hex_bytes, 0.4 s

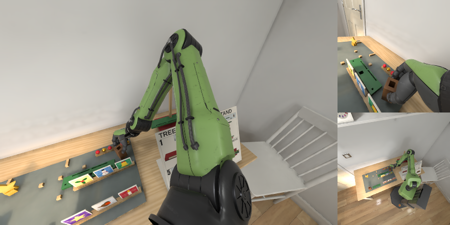R -239 485 322, -21 94 -26, -78 0 62, 31, tips 15 23 124, 24 68 125, 6 69 125, -10 42 56. Base. Head -60 39. Camera 584, 0 63 78, 100 0 0

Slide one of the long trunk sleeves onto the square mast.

8A57FC6208077FC802D5D800800800800800800800800800800800800800800800800800
